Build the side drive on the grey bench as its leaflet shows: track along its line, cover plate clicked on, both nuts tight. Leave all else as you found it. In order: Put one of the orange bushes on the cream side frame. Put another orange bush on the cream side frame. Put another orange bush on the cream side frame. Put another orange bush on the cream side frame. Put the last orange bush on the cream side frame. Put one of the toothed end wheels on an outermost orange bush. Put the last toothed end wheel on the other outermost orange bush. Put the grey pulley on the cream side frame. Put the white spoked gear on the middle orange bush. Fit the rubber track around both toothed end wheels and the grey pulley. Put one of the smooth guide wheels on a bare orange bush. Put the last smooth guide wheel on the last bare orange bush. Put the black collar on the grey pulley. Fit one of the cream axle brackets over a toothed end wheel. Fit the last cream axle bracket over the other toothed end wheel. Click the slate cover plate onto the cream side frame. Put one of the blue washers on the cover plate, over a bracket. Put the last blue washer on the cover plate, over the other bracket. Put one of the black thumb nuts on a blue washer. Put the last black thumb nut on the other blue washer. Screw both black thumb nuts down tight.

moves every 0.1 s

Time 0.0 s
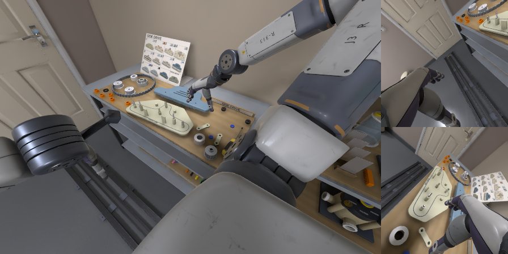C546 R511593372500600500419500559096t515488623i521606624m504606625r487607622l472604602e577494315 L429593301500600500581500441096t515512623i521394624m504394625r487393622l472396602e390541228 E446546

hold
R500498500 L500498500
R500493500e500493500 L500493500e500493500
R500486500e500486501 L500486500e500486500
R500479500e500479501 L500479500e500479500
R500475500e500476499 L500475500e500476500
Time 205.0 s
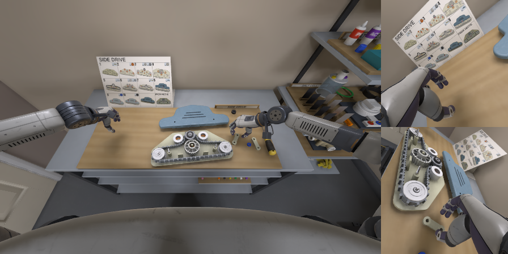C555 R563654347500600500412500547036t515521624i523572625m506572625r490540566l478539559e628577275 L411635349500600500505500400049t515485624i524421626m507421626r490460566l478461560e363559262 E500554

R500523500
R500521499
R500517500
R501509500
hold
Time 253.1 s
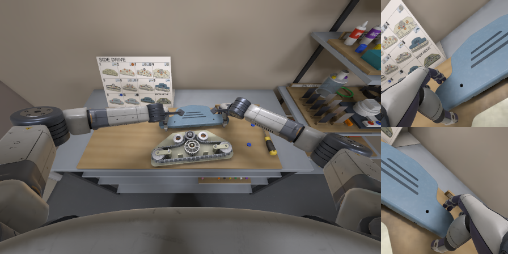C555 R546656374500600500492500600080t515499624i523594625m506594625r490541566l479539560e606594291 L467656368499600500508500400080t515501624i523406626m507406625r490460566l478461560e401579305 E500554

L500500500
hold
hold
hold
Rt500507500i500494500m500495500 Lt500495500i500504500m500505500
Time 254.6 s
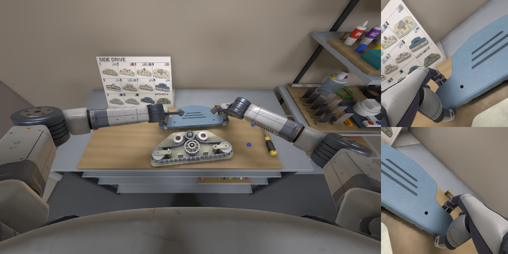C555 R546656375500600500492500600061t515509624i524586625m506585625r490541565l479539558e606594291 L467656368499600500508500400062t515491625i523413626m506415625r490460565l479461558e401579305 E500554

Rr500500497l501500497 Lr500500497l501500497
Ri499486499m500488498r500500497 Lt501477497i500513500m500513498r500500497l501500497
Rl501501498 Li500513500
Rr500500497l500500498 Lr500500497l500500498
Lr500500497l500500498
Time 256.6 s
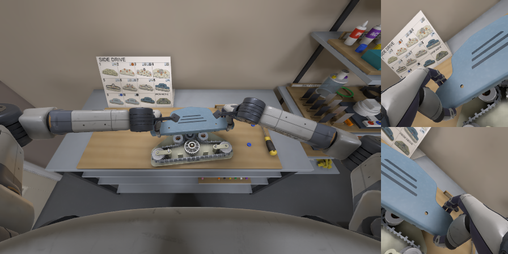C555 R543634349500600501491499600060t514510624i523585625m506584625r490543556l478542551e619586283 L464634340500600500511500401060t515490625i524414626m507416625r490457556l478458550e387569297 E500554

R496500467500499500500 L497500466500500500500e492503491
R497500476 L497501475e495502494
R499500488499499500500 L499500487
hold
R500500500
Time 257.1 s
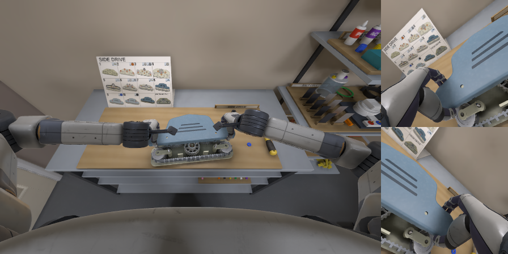C555 R542634338500600500490500599060t515510624i523585625m506584625r490543556l478542551e621586280 L463634330500600500511500401060t516490625i524414626m507416625r490457556l478458550e384570294 E500554

hold
L500500500500500500500
hold
hold
hold
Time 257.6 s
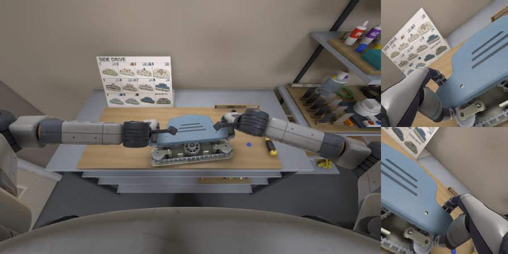C555 R542634338500600500490500599060t515510624i523585625m506584625r490543556l478542551e621586280 L463634330500600500511500401060t515490625i524414626m507416625r490457556l478458550e384570294 E500554

L500499500
hold
hold
hold
hold
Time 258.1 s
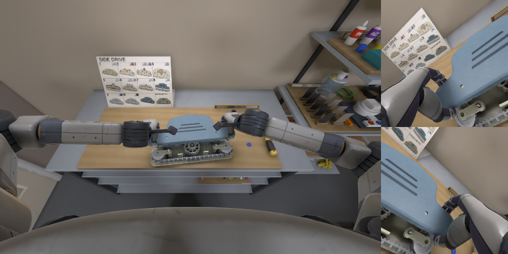C555 R542634338500600500490500599060t515510624i523585625m506584625r490543556l478542551e621586280 L463634330500600500511500401060t516490625i524414626m507416625r490457556l478458550e384570294 E500554

hold
hold
hold
hold
hold
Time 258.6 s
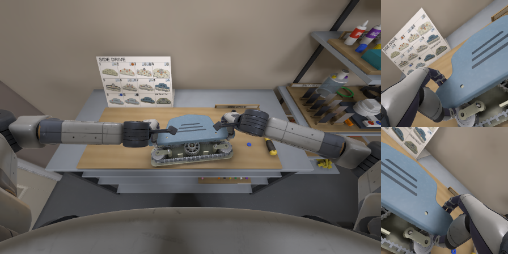C555 R542634338500600500490500599060t515510624i523585625m506584625r490543556l478542551e621586280 L463634330500600500511500401060t516490625i524414626m507416625r490457556l478458550e384570294 E500554

hold
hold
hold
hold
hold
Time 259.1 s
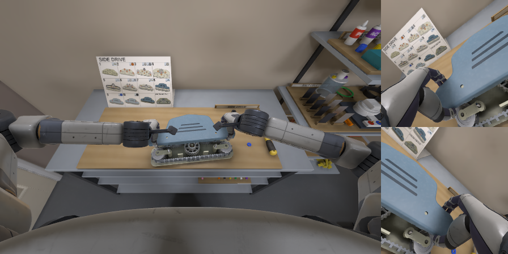C555 R542634338500600500490500599060t515510624i523585625m506584625r490543556l478542551e621586280 L463634330500600500511500401060t516490625i524414626m507416625r490457556l478458550e384570294 E500554

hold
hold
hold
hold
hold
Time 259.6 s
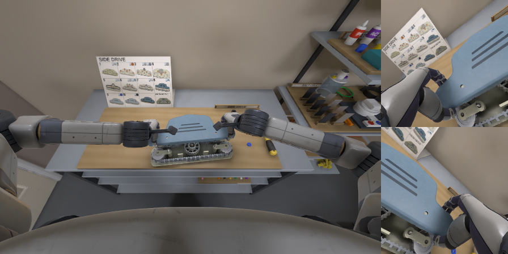C555 R542634338500600500490500599060t515510624i523585625m506584625r490543556l478542551e621586280 L463634330500600500511500401060t516490625i524414626m507416625r490457556l478458550e384570294 E500554

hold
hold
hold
R501502492 L501502492
R502504484 L502504484
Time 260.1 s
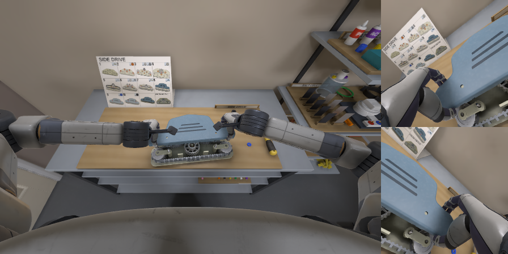C555 R542634337500600500490500599060t515510624i523585625m506584625r490543556l478542551e622586279 L463634329500600500511500401060t516490625i524414626m507416625r490457556l478458550e384570294 E500554

R502509478 L503509478
R502512480 L503512480
R501518486 L502517486
R501520494e501503494 L501520494
R500518499 L500519499
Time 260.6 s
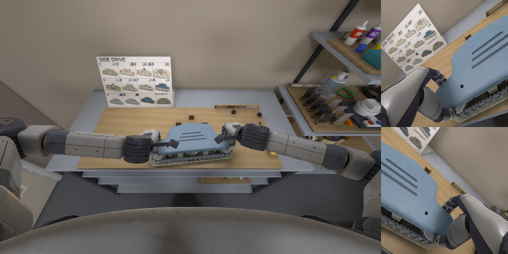C555 R543641330500600500490500599060t515510624i523585625m506584625r490543556l478542551e623588275 L464641321500600500511500401060t515490625i524414626m507416625r490457556l478458550e385576293 E500554

R500514500 L500514501
R500511500 L500511500
R500508500 L500508500
R500505500 L500505499
Lt499476497
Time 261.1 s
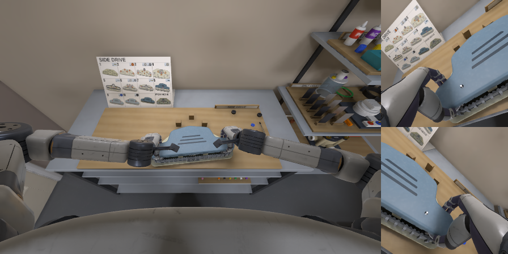C555 R543647330500600500490500599060t515510624i523585625m506584625r490543556l478542551e623590274 L464647321500600500511500401060t515490625i524414626m507416625r490457556l478458550e385579292 E500554

hold
hold
hold
hold
R500503500t503530495i500485499m499487498 L500503500t500472495i499515499m499515497l500500501
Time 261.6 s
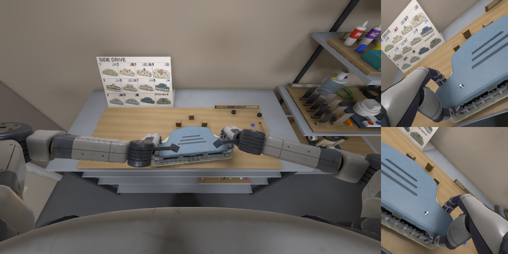C555 R543647330500600500489500599060t515510624i523585625m506584625r490543556l478542551e623590274 L464647321500600500511500401060t515490625i524414626m507416625r490457556l478458550e385579292 E500554

R500506500t504542489i499478497m499480496 L500506500t502459490i499521498m499521495e501500502
R500507499t504544488i499477497m499480495 L500507500t502457488i499522497m499522494
R500506499i498476497m500479495 L500505501t502457488i499524497m499523494
R499505500t504544488 L500505500t502457488
R499505500500500501500 L500505500
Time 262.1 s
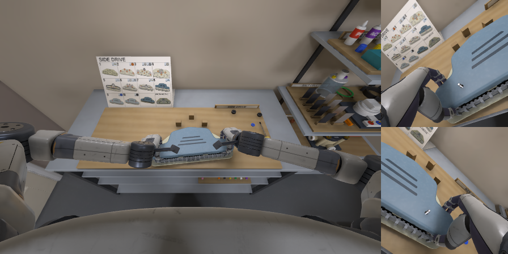C555 R543649330500600500490500599059t515510625i524585625m506583625r490543556l478542551e622591273 L464649322500600500511500401059t515490624i524414626m506416625r490457556l478458551e386579292 E500554

R499506500 L500506500
R500508500 L500507500
hold
hold
hold
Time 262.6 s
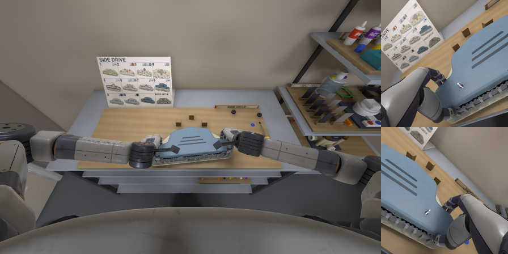C554 R543650330499600501490499599059t515510625i523585625m506583625r490543556l478542551e623591274 L464650322500600501511501401059t515490624i524414626m506416625r490457556l478458551e386580293 E500554

hold
R499504501 L499503501
R499502500 L499501501
R499500500 L500499501
R499498500 L500498500
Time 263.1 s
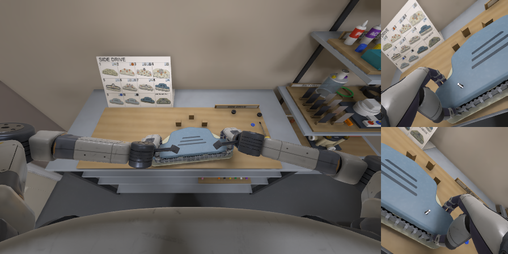C555 R543649330499600500490500599059t515510625i524585625m506583625r490543556l478542551e623591273 L464649321500600500511500401059t515490624i524414626m506417625r490457556l478458551e386579292 E500554

L500497500
L500498500500501500500
hold
hold
hold
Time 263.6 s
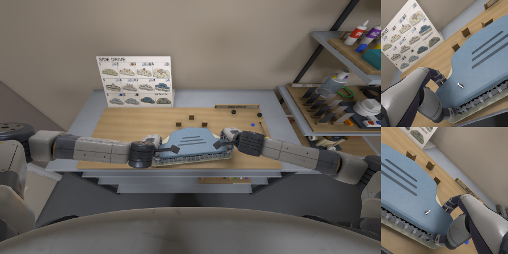C555 R543649329499600500490500599059t515510625i523585625m506583625r490543556l478542551e623591273 L464649321499600500511500401059t515490624i524414626m506417625r490457556l478458551e386579292 E500554

L500498500
hold
hold
hold
hold
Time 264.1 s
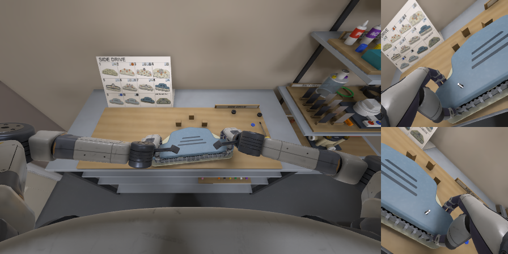C555 R543649329499600500490500599059t515510625i523585625m506583625r490543556l478542551e623591273 L464649321499600500511500401059t515490624i524414626m506417625r490457556l478458551e386579292 E500554

hold
hold
hold
L500499500
hold
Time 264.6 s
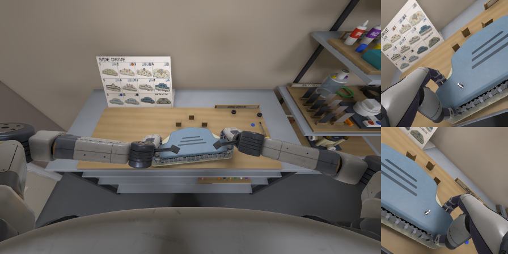C555 R543649329499600500490500599059t515510625i523585625m506583625r490543556l478542551e623591273 L464649321500600500511500401059t515490624i524414626m506417625r490457556l478458551e386579292 E500554

hold
hold
hold
hold
hold
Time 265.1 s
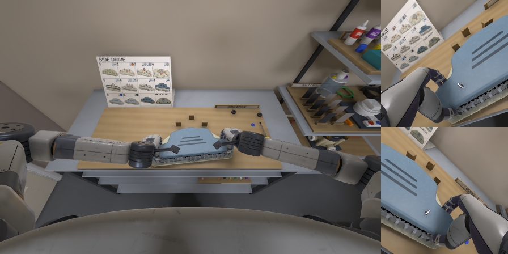C555 R543649330499600500490500599059t515510625i523585625m506583625r490543556l478542551e623591273 L464649321500600500511500401059t515490624i524414626m506417625r490457556l478458551e386579292 E500554

hold
Rt502532493i499483498m500485497 L500500500500500500500t502468494i499516499m500516497
Rt500510500i500495500m500495500 Lt500490499i500505500m500505499
Rt500499500i500501500m500501500 Lt500501500i500499500m500499500
Rt500497500i500503500m500503500 Lt500503500i500497500m500497500
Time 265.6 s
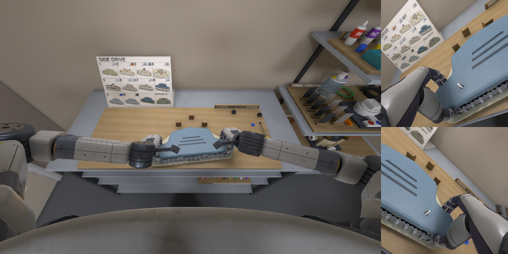C555 R542649330499600500490500599063t514508625i523586626m506585626r490543556l478542551e623591273 L464649321500600500511500401063t515493624i523413626m506416625r490457556l478458551e386580292 E500554

Rt500495499i500505500m500505499 Lt500505500i500494500m500495500
R500500500t501489499i500512500m500512499r500498503l500500503 Lt500511499i500488500m500489500r500501502l500500503
Rt501492500i500508500m500507500r500498506l500499504 Lt500508500i500492500m500493500r500502506l501502505
Rt500497500i500501500m500502500r500499504l501498506 Lt500503500i500500499m500497500r500502504l501503504
Ri500496500r500500502l501499503 Lt500498501i500505500r500501506l501502504
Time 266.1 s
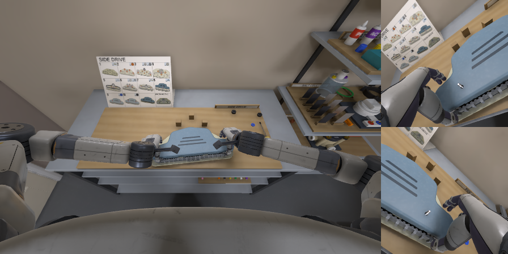C555 R542649330499600500489500599080t515499624i523595626m506593625r490541561l478540556e623591273 L464649321500600500511500401080t515502624i523406625m506407625r490459560l478461556e386579292 E500554

Rt500502500r500500502 Lt500497500r500501505l501501504
R501498500l500500502 L500498500l500500503
R501489500t500501500r500500502 L499488500l500500502
R506481501r500500502 L495478500r500500501
R522480505500499499500r500500502 L483472501500501500500
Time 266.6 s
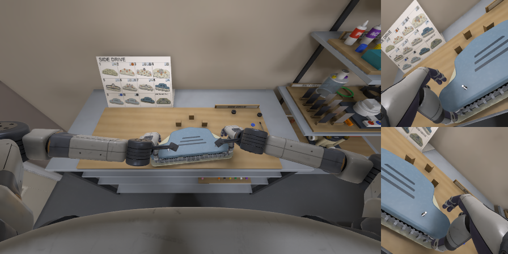C555 R544644330499600500489500599077t515501624i523593626m506592625r490541564l478540558e624589273 L463644321500600500511500401077t515499624i523408626m506407625r490460565l478461560e385577291 E500554

R539485509500498499500r500500502l501500501 L468473501500502500500
R549492512500497500500r500500502 L455479502500503500500e461469459
R554497513500497500500l501499501 L447487502500503500500e460468449
R556502513500497500500 L443492503500503500500
R553508513501498500500 L443493503500503500500
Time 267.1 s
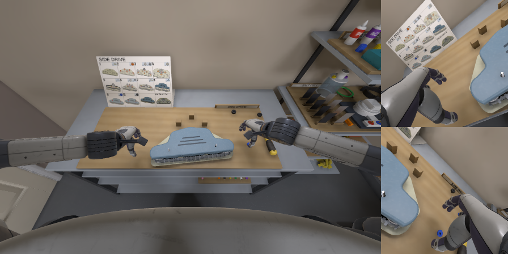C555 R570642336500600500484500599076t515501624i523593626m506592625r490540566l479539560e635575261 L438635323499600500506500400077t515499624i523408626m506407625r490460566l478461560e367563271 E500554

R543520511501498500500 L443492503500503500500
R531530507 L444492503500504499500
R517531504 L446493503
R507524501 L451494503500503500500
R500513500 L463495502
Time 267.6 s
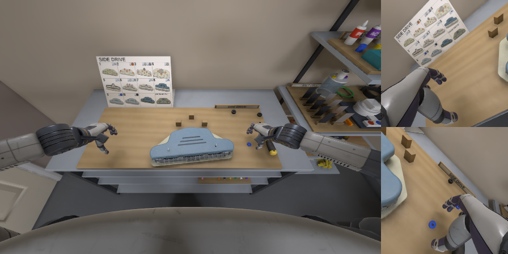C555 R581654339500600500483499599076t515501624i523593626m506592625r490540566l479539560e636574257 L412632324500600500500500400077t515499624i523408626m506407625r490460566l478461560e359555244 E500554

L475497501
L488499501500501500500
hold
hold
hold
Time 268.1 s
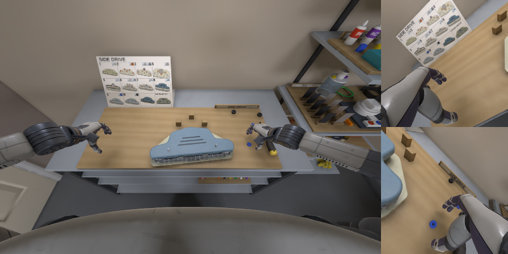C555 R580654339500600501483499599076t515501624i523593626m506592625r490540566l479539560e636574257 L408631324500600500499500400077t515499624i523408626m506407625r490460566l478461560e359553239 E500554

R500500500
Rm500499500
Rt500497500i498504500m500488499
Rt500492500i495508499m499468484
Rt500489499i493511498m500455461
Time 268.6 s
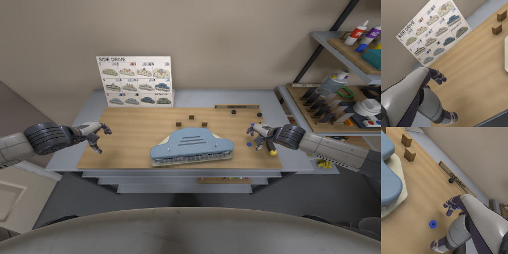C555 R580654339500600501483499599073t515495624i520599625m505568616r490540566l479539560e636574257 L408631324500600500499500400077t515499624i523408626m506407625r490460566l478461560e359553239 E500554

Rt500490499i494509498m501468456
Rm501485471
hold
Rm500499494
hold
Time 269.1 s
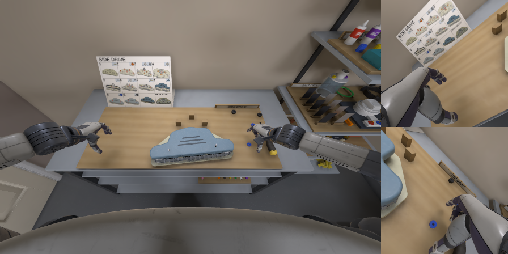C555 R580654339500600501483499599072t515488623i515606624m506544577r490540566l479539560e636574257 L408631324500600500499500400077t515499624i523408626m506407625r490460566l478461560e359553239 E500554

hold
Rt500512502i499487502
Rt500516501i499483500
Rt500515499i500484497
Rt500510493i500488487
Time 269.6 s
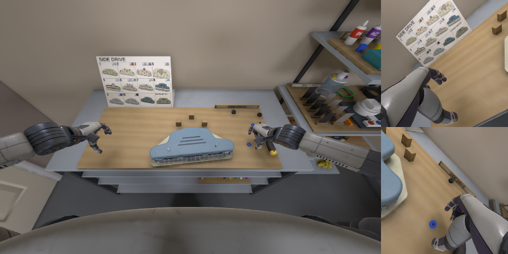C555 R580654339500600501483499599046t515504624i515587622m506544575r490540566l479539560e636574257 L408631324500600500499500400077t515499624i523408626m506407625r490460566l478461560e359553239 E500554

Rt500510487i501488484
Rt501510484i501490487
Rt501511488i502490494
Rt500505496i500501500
Rt500508497i501495498m500499498r500500499l500500499
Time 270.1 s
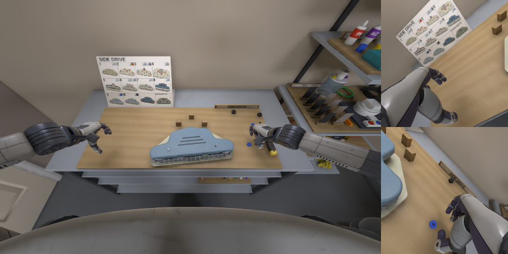C555 R580654339500600501483499599026t516518608i516575608m506544575r490540566l479539560e636574257 L408631324500600500499500400077t515499624i523408626m506407625r490460566l478461560e359553239 E500554

Rt500504499i500497500m500499500r500499500l500500499
Rt501504499r500500501l501500500
Rr500500501l500500501
Rt501506498i502492497m500500498r500501499l500500499
Rt500501500i500500499m500501500r500500499l500501500
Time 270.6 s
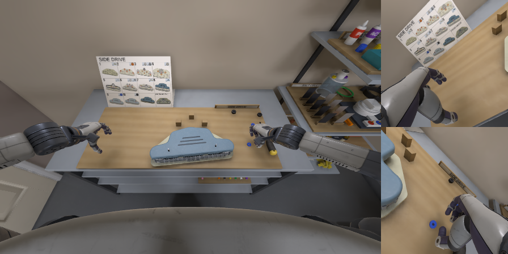C555 R580654339500600501483499599014t517526605i518567606m506543573r490540566l479539559e636574257 L408631324500600500499500400077t515499624i523408626m506407625r490460566l478461560e359553239 E500554

Rt500499500i500502500r501500500l501500500
Rt500497501i499504502m500500501r500500501l500500501
hold
hold
hold
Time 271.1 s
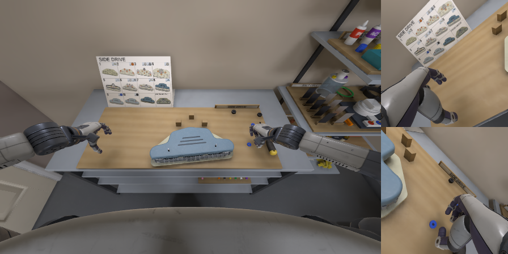C555 R580654339500600501483499599018t517523606i517570608m506543574r490540566l478539560e636574257 L408631324500600500499500400077t515499624i523408626m506407625r490460566l478461560e359553239 E500554

hold
R500502500
R500509500
R500517500499500500500
R500521500e496507506
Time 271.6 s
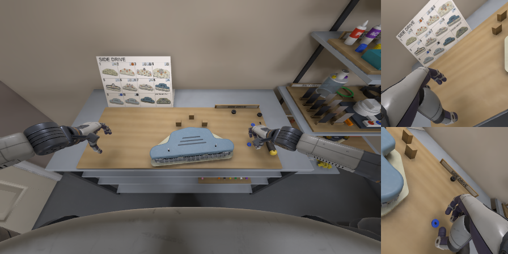C555 R580659339500600500483500599018t517523606i517570608m506543574r490540566l478539560e635576258 L408631324500600500499500400077t515499624i523408626m506407625r490460566l478461560e359553239 E500554

R500520500
R500516500
R500513500
R500511500
R500510500
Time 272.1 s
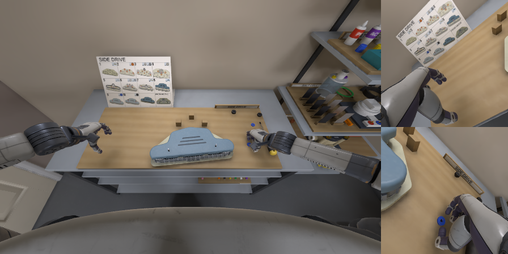C555 R580666339500600500483500599018t517523606i517570608m506543574r490540566l478539560e634579259 L408632324500600500499500400077t515499624i523408626m506407625r490460566l478461560e359553239 E500554

hold
hold
R500500500
hold
hold
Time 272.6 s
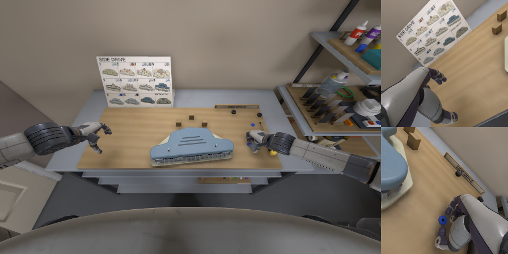C555 R580667339500600500483500599018t517523606i517570608m506543574r490540566l478539560e633580260 L408632324500600500499500400077t515499624i523408626m506407625r490460566l478461560e359553239 E500554

Rt501505500i501495500
hold
Ri500495500
Rt500502500i500495500
Ri501495500
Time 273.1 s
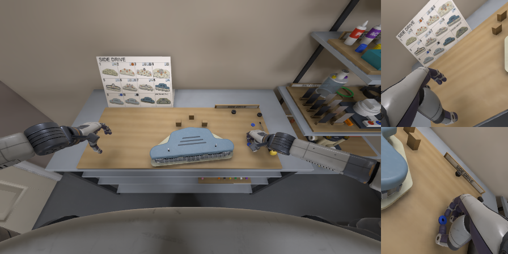C555 R580667339500600500483500599010t518528606i518564608m506543574r490540566l478539560e633580259 L408632324500600500499500400077t515499624i523408626m506407625r490460566l478461560e359553239 E500554

Rt500502500i501495500
Rt500503500i501495500
Rt500502500i500499500
Rt500502499i500498498m500500499r500500499l501500499
R500501500t500504498i500495497m500500497r500500497l501500497
